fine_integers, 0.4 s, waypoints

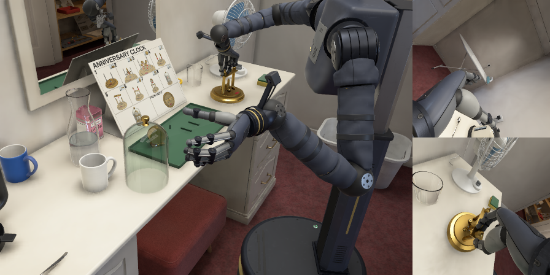R 412 -432 136, 0 0 -100, -43 -90 0, 24, tips 15 27 124, 24 66 125, 6 66 125, -10 40 64, -21 38 57. L 446 562 390, 97 20 12, 19 -98 10, 96, tips 15 12 123, 21 -106 124, 4 -106 125, -13 -107 122, -28 -104 102. Camera 372 1229 762, 5 -86 -51, -99 -9 5
41151,-43150,13584,-30597,6961,12,2409,1477,2676,12444,2394,6577,12540,641,6594,12523,-970,3953,6379,-2135,3833,5689,44640,56200,38965,-20115,-3165,-22900,9600,1503,1200,12308,2111,-10566,12424,397,-10620,12530,-1256,-10689,12154,-2815,-10437,10222

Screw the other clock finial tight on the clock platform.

40998,-43161,13537,-31138,-4028,64,2455,1513,2647,12446,2392,6585,12539,639,6602,12520,-966,4037,6570,-2088,3833,5904,44648,56187,38966,-20108,-3180,-22893,9600,1501,1195,12310,2112,-10563,12425,397,-10616,12531,-1257,-10692,12153,-2816,-10435,10223
